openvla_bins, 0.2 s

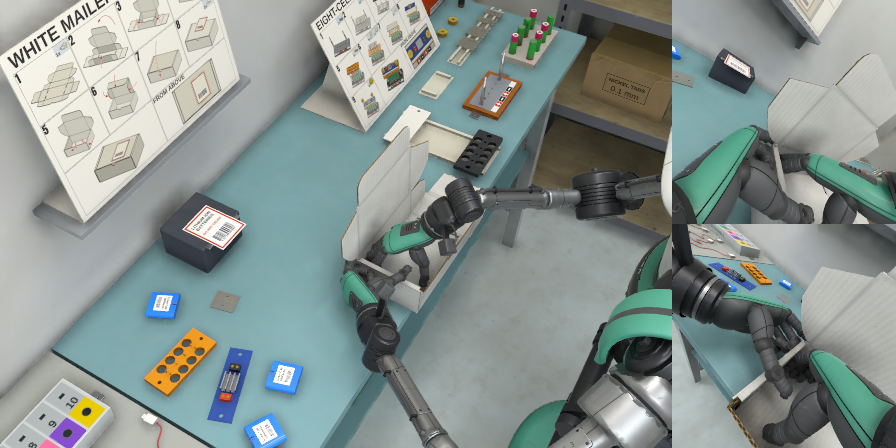R 122 105 1489, 0 77 64, -98 -12 15, 76, tips 15 1 124, 21 93 125, 4 93 126, -13 92 122, -27 94 108. L 83 74 1462, 50 -45 74, 86 34 -38, 68, tips 22 8 123, 14 -106 123, 6 -44 74, -10 -40 66, -22 -39 59. Base. Camera 2062, -1 -66 -75

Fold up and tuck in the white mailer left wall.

128 128 128 128 128 128 207 128 128 128 128 128 128 128 128 128 128 128 128 128 128 128 128 128 128 128 128 128 173 128 128 128 128 128 128 128 129 127 128 128 128 128 128 128 128 128 128
